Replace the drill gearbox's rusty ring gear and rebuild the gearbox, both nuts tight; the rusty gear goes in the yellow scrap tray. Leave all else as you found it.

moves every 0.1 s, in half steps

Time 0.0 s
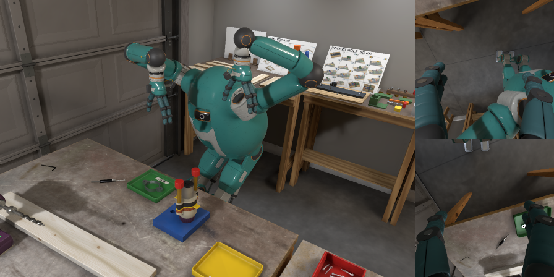C526 R454632567501600500563499422126t500425646i512574647m488574647e419586632 L533606541500600500437500578126t500575645i512426647m488426647e599580552

hold
R500494500e497508497 L500494500e499504487
R503478501e494514490 L503482501e497504469
R502462499499500503500e495508487 L503466501498500501500e496494461
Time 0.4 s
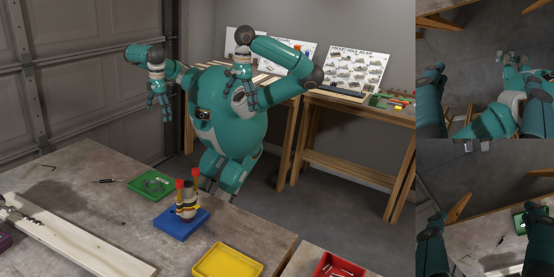C526 R454628567500600499563499422126t500425646i512574647m488574647e419587631 L533603541499600500437500578126t500575645i512426647m488426647e599581549

R502450499e502496489 L503452503e496476472
R501444502498500501500e508486493 L501444504499500503500e497462486
R501450502e509480496 L501452502e500458494
R501454502e513476499 L501458502e502458495
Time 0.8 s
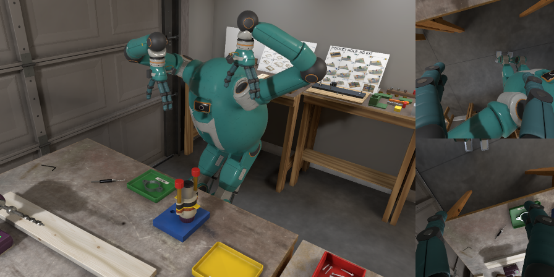C526 R454618567500600498563499423126t500425646i512574647m488574647e420584630 L533593541498600499437500578126t500575645i512426647m488426647e598574546

R503460501501500502500e513474501 L501460502e502458495
R502460499e517472504 L502460499e503458497
R500464500e519474506 L500462500e504456500
R500466500e520478507 L500464500e508448510
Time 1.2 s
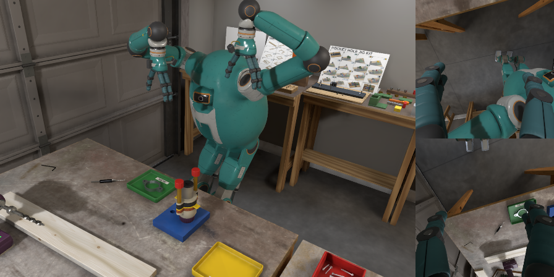C526 R455607567499600499563500423126t500425646i512574647m488574647e424578630 L534583542498600499437499578126t500575645i512426647m488426647e599564545

R499474498499500498500e524484506 L497472497e512440521
R497490497501500497500e524496506 L493484494501500497500e511438528
R494506496503500497500e515512499 L492500495e501462515
Re502518495 L494508496501500497500e496494500
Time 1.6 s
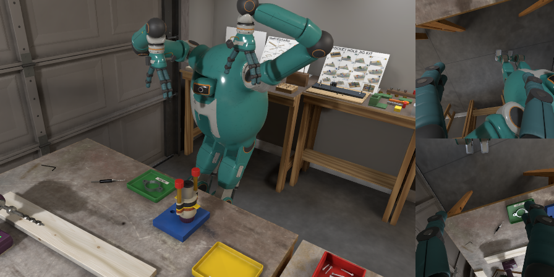C526 R454606567501600500563499423126t500425646i512574647m488574647e429576631 L533581541500600500437500578126t500575645i512426647m488426647e601552550

R497506497
hold
hold
hold
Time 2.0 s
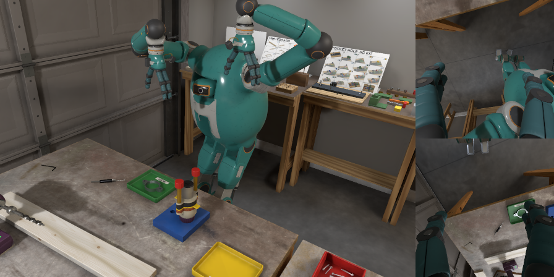C526 R454606567501600500563500423126t500425646i512574647m488574647e428578631 L533580540500600500437500578126t500575645i512426647m488426647e600553549

B501502501
B504506503
B507510505
B509513506
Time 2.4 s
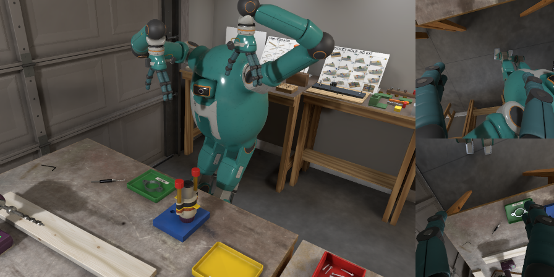C526 R455606562501600500564499423126t500425646i512574647m488574647e429578627 L534580537500600500436500577126t500575645i512426647m488426647e601553547

R501500497 B511517508
B513520510
B516523511
B518527513
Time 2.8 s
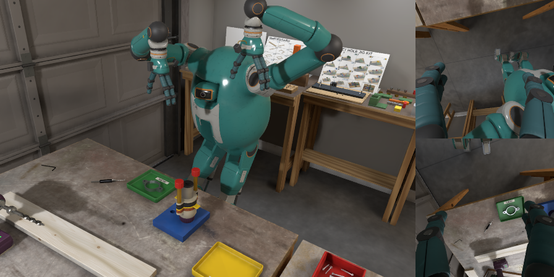C526 R459606549501600500566499425126t500425646i512574647m488574647e431578614 L539580527500600499434500575126t500575645i512426647m488426647e605553539

B519530514
B520531515
B522533516
B523535517
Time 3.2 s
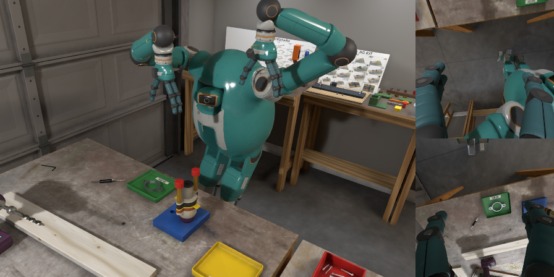C526 R466606529501600500570499429126t500425646i512574647m488574647e434578593 L547580510500600499430500572126t500575645i512426647m488426647e612553527

B524536517
B524537518
B525539519
B525539519
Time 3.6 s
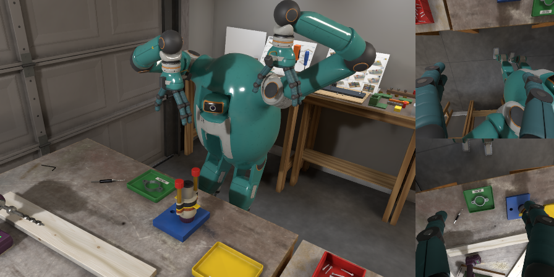C526 R475606506501600500574499433126t500425646i512574647m488574647e440578569 L557580492500600499426500568126t500575645i512426647m488426647e621553512

B525538518
B525537518
B524537518
B523536517
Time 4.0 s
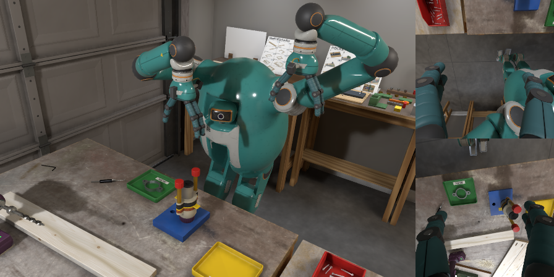C526 R486606484501600500578499437126t500425646i512574647m488574647e447578544 L568580474500600499423500563126t500575645i512426647m488426647e631553498

B522534516
B521532516
B520530515
B518527513
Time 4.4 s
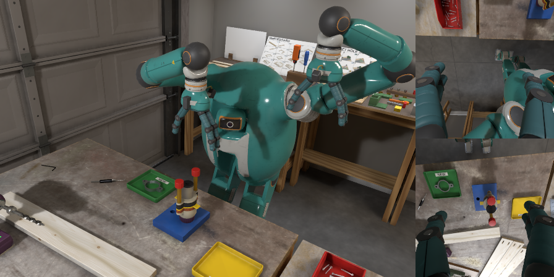C526 R495606466501600500580500441126t500425646i512574647m488574647e454578524 L578580459500600500420500560126t500575645i512426647m488426647e641553486

B516524511
B514521510
B512517508
B509514507
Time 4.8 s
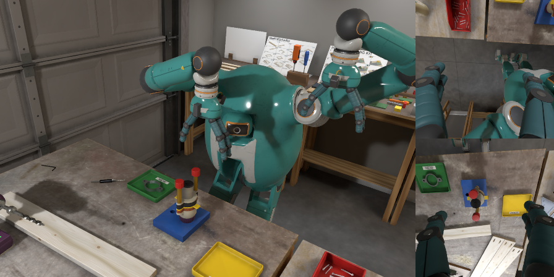C526 R502606454501600500582500443126t500425646i512574647m488574647e459578510 L585580451500600500418500557126t500575645i512426647m488426647e647553478

B507510505
B505507503
hold
hold
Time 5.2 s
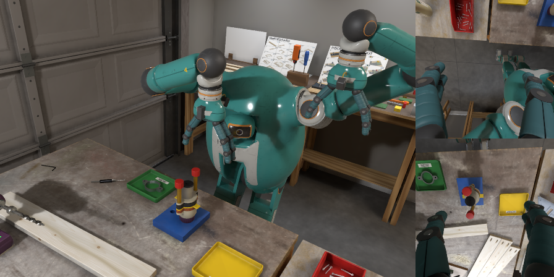C526 R504606451501600500583500443126t500425646i512574647m488574647e461578505 L587580448500600500418500557126t500575645i512426647m488426647e649553476

hold
hold
hold
hold
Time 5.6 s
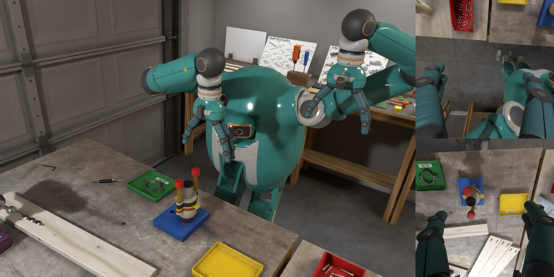C526 R504606452501600500582499443126t500425646i512574647m488574647e461578506 L587580448500600500418500557126t500575645i512426647m488426647e649553476

hold
hold
E494503
E474514
E444529
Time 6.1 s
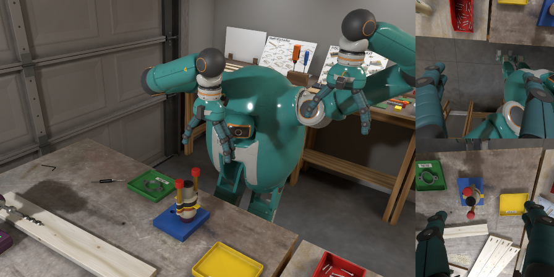C526 R504606452501600500582499443126t500425646i512574647m488574647e461578506 L587580448500600500418500557126t500575645i512426647m488426647e649553476

E420542
E414546
E430537
hold
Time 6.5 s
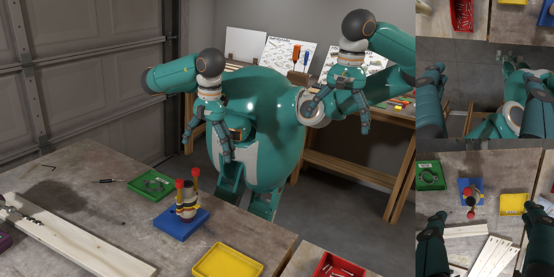C526 R504606452501600500582499443126t500425646i512574647m488574647e461578506 L587580448500600500418500557126t500575645i512426647m488426647e649553476

hold
hold
hold
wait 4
L501502497
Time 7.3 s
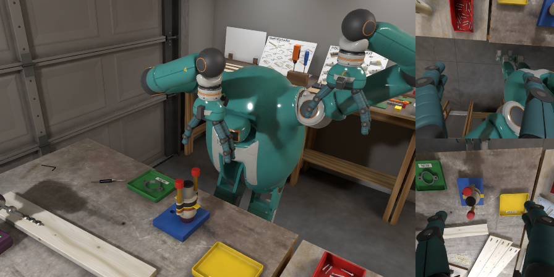C526 R504606452501600500582499443126t500425646i512574647m488574647e461578506 L587580448500600500418500557126t500575645i512426647m488426647e649553476

L502504495501498502500
L504506491501496506500e508514493
L506510485502494508500e509518492
L505514481502494508500e510522490
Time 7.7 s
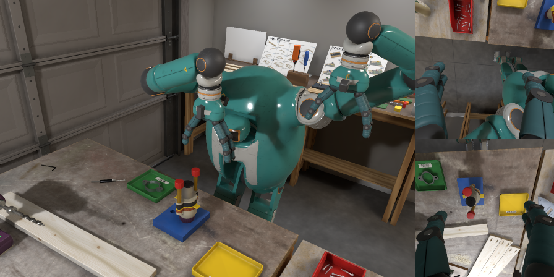C526 R504606452501600500582499443126t500425646i512574647m488574647e461578506 L587582446496600500416497555126t500575645i512426647m488426647e651555475

L504516479504494507500e509526483
L501518477505492509500e509530479
L497524474506492510500e507534475
L491528473506494510500e505536472
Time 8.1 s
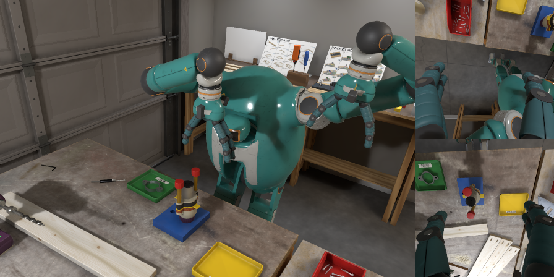C526 R504606452501600500582499443126t500425646i512574647m488574647e461578506 L588585442490599503414490550126t500575645i512426647m488426647e652562470

L484530472505496509500e497536467
L478530473505498509500e491536464
L469532474506498506500e486534459
L462530478505500504500e478528457
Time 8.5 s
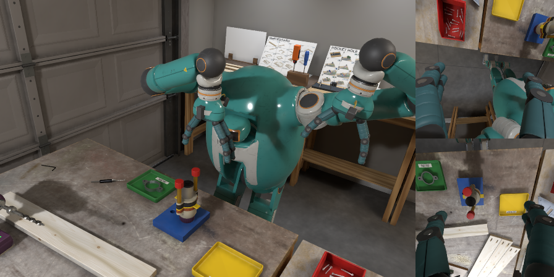C526 R504606452501600500582499443126t500425646i512574647m488574647e461578506 L582593435483598508414481547126t500575645i512426647m488426647e651570462

L456532479505502502500e470522455
L451528482504502500500e467518457
L447524486502504499500e461508460
L447522491500506496500e456502463
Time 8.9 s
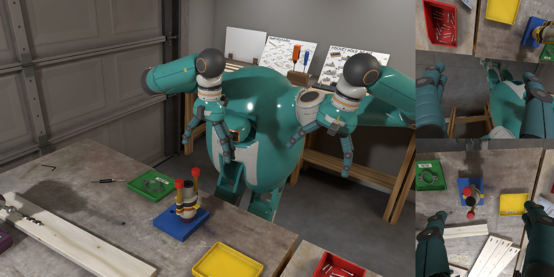C526 R504606451501600500582500443126t500425646i512574647m488574647e461578506 L572599431483598512415479548126t500575645i512426647m488426647e643574452

L446518494496506493500e455492465
L447520495495506491500e455488468
L451512498493506492500e457482476
L455510498493504492500e456482479
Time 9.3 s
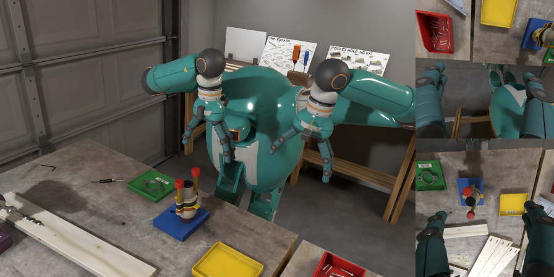C526 R504606451501600500583499444126t500425646i512574647m488574647e461578505 L561603430489599510416486552126t500575645i512426647m488426647e633572445

L461502499493504492500e462480485
L466504501492504491500e464478488
L473504501491502492500e468478493
L479502500492502493500e476484495
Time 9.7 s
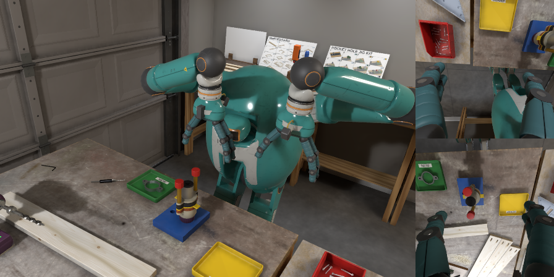C526 R504606452501600500582499443126t500425646i512574647m488574647e461578506 L553604430497600503417496555126t500575645i512426647m488426647e625567443

L484502500494502494500e482488496
L488500500e485490497
L494498501497500499500e494492501
L498502501
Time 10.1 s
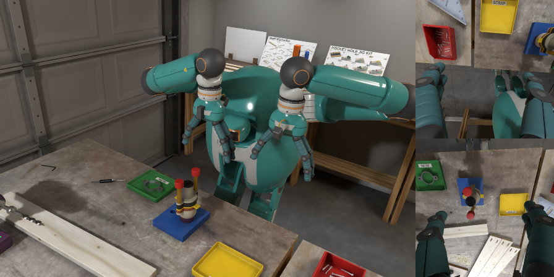C526 R504606452501600500583499443126t500425646i512574647m488574647e461578506 L550604430500600501417499556126t500575645i512426647m488426647e621565442

hold
hold
hold
R491500508t500503500i500497500m500497500e483494507
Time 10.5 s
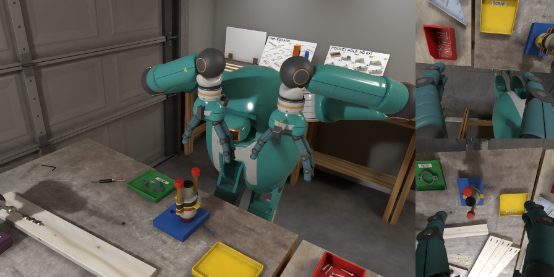C526 R504606451501600500582499443126t500425646i512574647m488574647e461578506 L550604430500600500417500556126t500575645i512426647m488426647e622564442

R476502518t500512500i500489500m500489500e465486520 L498500501500504500500t500496500i500504500m500504500
R453506535i500488500m500488500e444476539 L488502507500518500500t500488500i500512500m500512500
R436502550t500510499i500489499m500489499e428464559 L477502515500536500500t500488500i500512500m500512500
R424508561t500507499i500490499m500490499e419462573 L461510524499550498500t500490500i500511500m500511500
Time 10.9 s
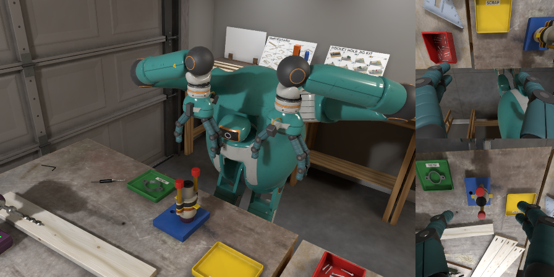C526 R495607459500600500582499443106t500437646i512561647m488561647e450572514 L548604432500600500426500567111t500565646i512437647m488437647e619565441

R417510565t500506500i500489500m500489500e423464583 L447512532499562498500t500493500i500511500m500511500
R415508566t500506500i500488500m500488500e429480581 L442510535500572500500t500495500i500511500m500511500
R418506567t500506500i500487500m500487500e436498577 L443510534501578502500t500495500i500511500m500511500
R417512565503500501500t500508500i500488500m500488500e441512575 L443516534502582499500t500494500i500511500m500511500
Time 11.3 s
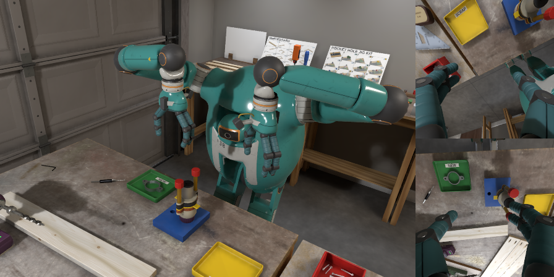C526 R476609473501600500582499443084t500445646i512547647m488547647e433568532 L535607439500600500470500596091t500557646i512449647m488449647e608566437

R419506564t500508500i500488500m500488500e449510577 L443510534500588500500t500492500i500511500m500511500
R417508565t500509500i500488500m500488500e454512581 L443512534500592500500t500492500i500511500m500511500
R417508565t500509500i500489500m500489500e459512585 L443512534500594500500t500491500i500512500m500512500
R421508560t500509500i500495500m500495500e467512580 L443510534501594502500t500491500i500512500m500512500
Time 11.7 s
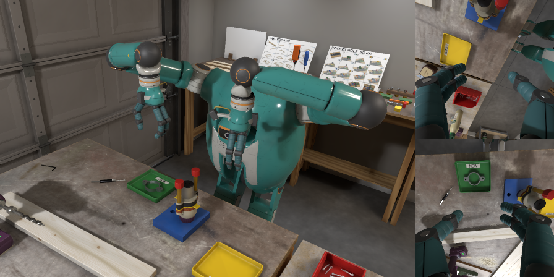C526 R460610486500600500582500443063t500454646i512534647m488534647e422571551 L524609446501600500530500595071t500549646i512461647m488461647e594568435

R431508553t500510500i500496500m500496500e477508570 L442512532501592502500t500491500i500505500m500505500
R451504539501498502500t500512500 L442514532500592500500t500491500i500505500m500505500
R470502524t500505499i500494499m500494499 L443512534500588500500t500489500e436510504
R485502511t500519495i500483496m500483496 L443512534500580500500t500496499i500505499m500505499
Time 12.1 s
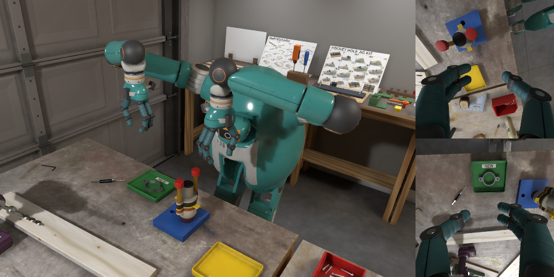C526 R447612496500600500583500444046t500466646i512529647m488529647e419572563 L511612453500600500585500553052t500538646i512469647m488469647e580571435

Rt500503500i500498500m500498500 L445514533500574500500t500480495i500517496m500517496
Ri500505501m500505501 L447524532501566502500t500496499i500503499m500503499
L454530528501554502500t500499501i500496501m500496501
L470532517500538500500
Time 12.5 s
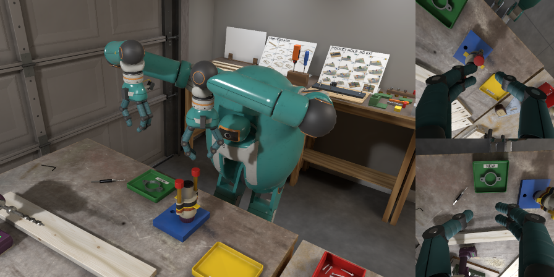C526 R446612497500600500583500444038t500471645i512527646m488527646e418572564 L498617461500600500600500498034t500528645i512476646m488476646e567575436

L490530506500522500500
L498518501500510500500t500501500
hold
hold
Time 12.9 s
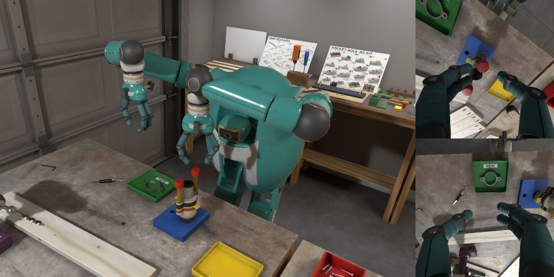C526 R446612497500600500583500444041t500470645i512529646m488529646e419572564 L497621462500600500599500487041t500530646i512471647m488471647e565578436

hold
L500510500t500495500i500505500m500505500
L500520500
L500532500501500502500t500495500i500505500m500505500
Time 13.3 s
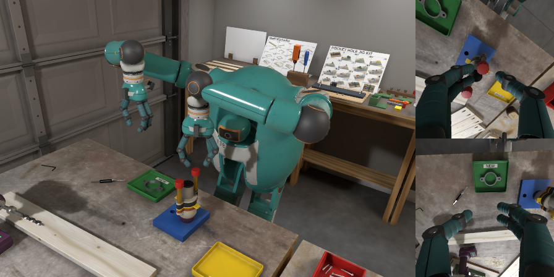C526 R446612497500600500583500444041t500470645i512529646m488529646e419572564 L497623462500600500599500488035t500527646i512474647m488474647e565579436

L497540499t500490497i500508498m500508498
L499536498t500499500i500501500m500501500
L500526500t500497500i500503500m500503500
Lt500498502i500503501m500503501
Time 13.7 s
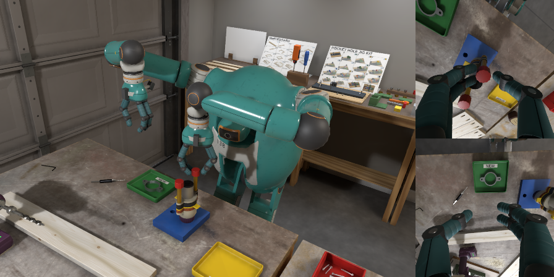C526 R446612497500600500583500444041t500470645i512529646m488529646e419572564 L496631462499600500599501488025t500522645i512479646m488479646e566583435

L500504500i500504500m500504500
Lt500496500i500505500m500505500
Lt500498500i500501500m500501500
Lt500489495i500508497m500508497
Lt500476488i500518492m500518492
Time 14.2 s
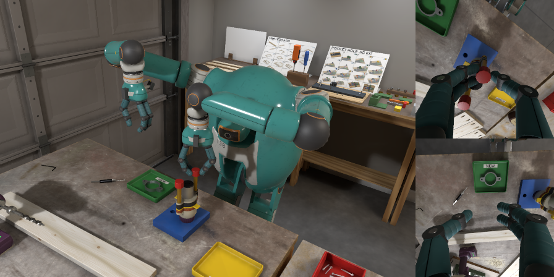C526 R446612497500600500583500444041t500470645i512529646m488529646e419572564 L496631462499600500599501488017t500518645i512483646m488483646e566583435

L500500500500496500500t500466479i500527487m500527487
L500498500500478500500t500462474i500531483m500531483e501488502
L500498500500452500500t500462474i500532483m500531483
L499498503500420500500m500531483
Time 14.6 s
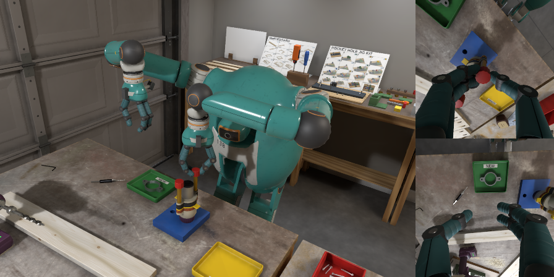C526 R446612497500600500583500444041t500470645i512529646m488529646e419572564 L496632462499600500599501514013t500515644i512485645m488485645e566582435

L499496503500396500500
L498496501500386500500
L498498501502382499500
L498498501502382499500e500480504
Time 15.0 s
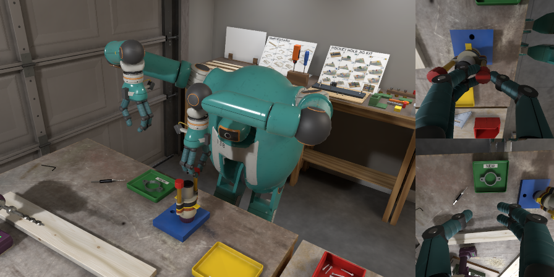C526 R446612497500600500583500444041t500470645i512529646m488529646e419572564 L496632462499600501554500584013t500515644i512485645m488485645e566580436

L497496499500384500500
L497498499500384500500
L497498499500382500500
L499496498502380499500
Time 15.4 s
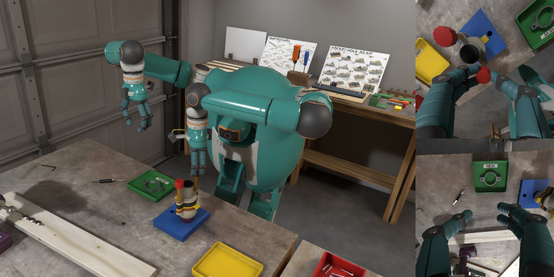C526 R446612497500600500583500444041t500470645i512529646m488529646e419572564 L496632463499600500469500595013t500515644i512485645m488485645e566576437

L499498498502380499500e503478505
L499498498500384500500
L501498497500384500500
L501498497500382500500
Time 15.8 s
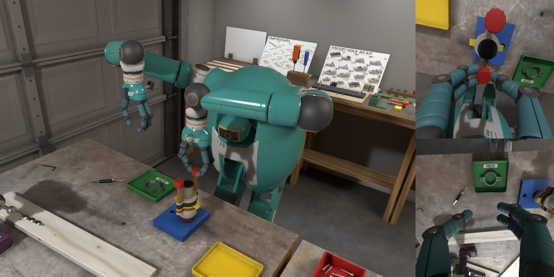C526 R446612497500600500583500444041t500470645i512529646m488529646e419572564 L495632462499600500411499546013t500515644i512485645m488485645e566572438

L501498497500380500500
L503496496500382500500
L503496496500382500500e504474507
L503498496500382500500
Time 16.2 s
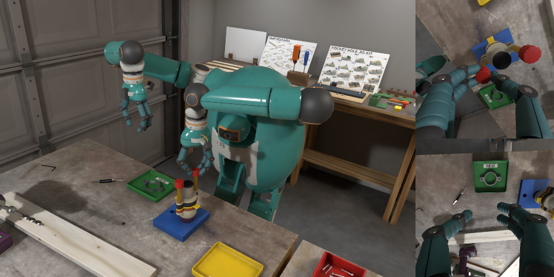C526 R446612497500600500583500444041t500470645i512529646m488529646e418573564 L495631462500600500414500450013t500515644i512485645m488485645e567568439

L503498498500384500500
L503498498500382500500
L503498498500382500500e506474510
L504496500500382500500
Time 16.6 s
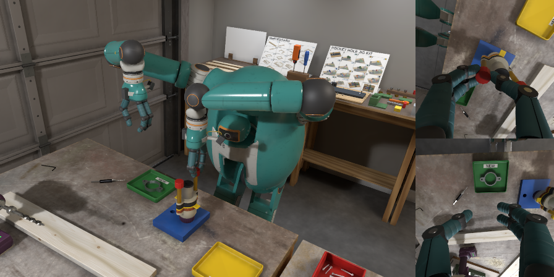C526 R446612497500600500583500444041t500470645i512529646m488529646e418573564 L496631461500600500485500401013t500515644i512485645m488485645e567563441

L504498500500382500500
L504498500500382500500
L504496500500388500500
L503498501500408500500e501474513
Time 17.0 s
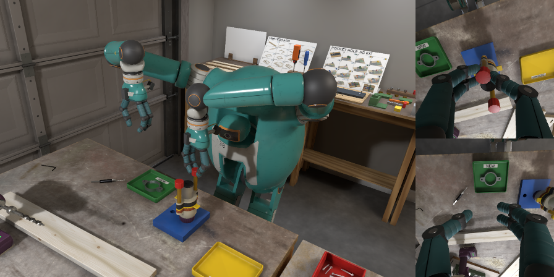C526 R446612497500600500583500444041t500470645i512529646m488529646e419572564 L496631461499600500564501423013t500515644i512485645m488485645e568558443

L503498501500436500500t500470483i500525489m500524489
L503498501500468500500t500489496i500509497m500509497
L502498499500496500500t500501500i500499500m500499500
L500498500500530500500t500502500i500498500m500498500
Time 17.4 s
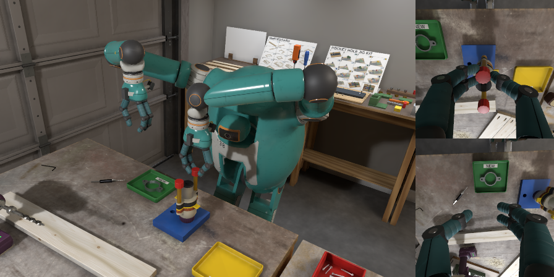C526 R446612497500600500583500444041t500470645i512529646m488529646e418572564 L496631462499600500576501435017t500517645i512482646m488483646e568556444

L500498500500562500500t500503500i500498500m500498500
L500500500500590500500t500503500i500498500m500497500
L499500498500608500500i500498499
L497500499500616500500m500498499
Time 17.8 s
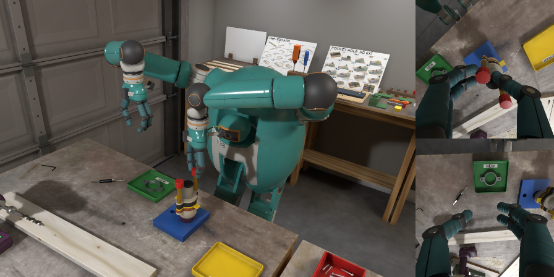C526 R446612497500600500583500444041t500470645i512529646m488529646e418572564 L496631461499600501516501401023t500520645i512480646m488480646e568560442

L498500501498618501500
L498500501498616501500t500501500e496518493
L498500501500618500500t500502500i500498501m500499501
L497500502500618500500t500503500m500498501
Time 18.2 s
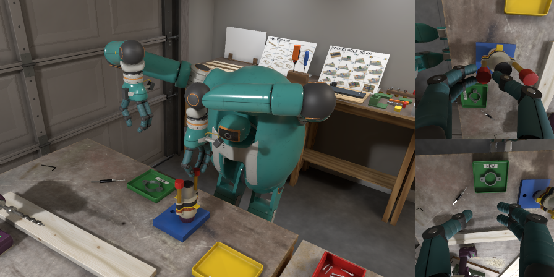C526 R446612497500600500583500444041t500470645i512529646m488529646e418573564 L496631462500600501433500425026t500522645i512479646m488479646e567565440

L497500502498616501500i500498501
L499500503498618501500t500502501e497516495
L499500503500618500500
L501500502500618500500
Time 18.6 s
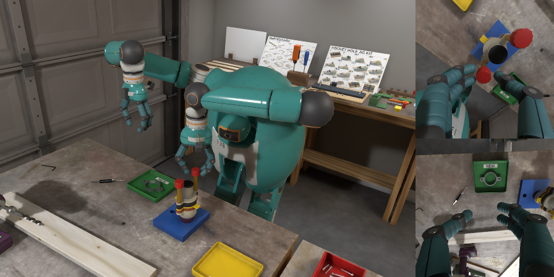C526 R446612497500600500583500444041t500470645i512529646m488529646e418573564 L495631462500600500400500505029t500524646i512478646m488478646e567570438

L501500502500618500500
L501500502500618500500e500514496
L501500502500616500500
L501500502500616500500
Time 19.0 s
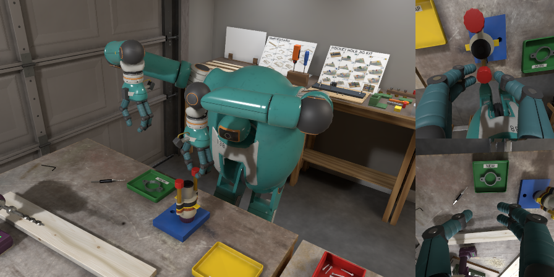C526 R446612497500600500583500444041t500470645i512529646m488529646e418573564 L496631462500600500432500573029t500524646i512478646m488478646e566573437

L501500502500618500500
L503500501500618500500
L503500501501618502500e503512496
L502500499500618500500
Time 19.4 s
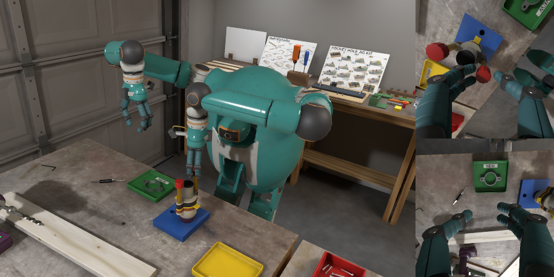C526 R446612497500600500583500444041t500470645i512529646m488529646e418573564 L496631462500600501525499597029t500524646i512478646m488478646e566577436

L502500499498618501500
L500500500500618500500
L502500499500618500500
L501500497500618500500e501510497
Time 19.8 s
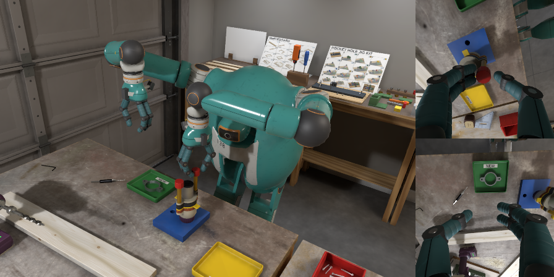C526 R446612497500600500583500444041t500470645i512529646m488529646e418573564 L496631462499600500591500541029t500524646i512478646m488478646e566581435

L501500497500614500500t500495500i500504500m500503500
L499500498500598500500m500504500
L500500500500576500500t500494500i500505500
L500500500500544500500t500495500i500505500m500504500
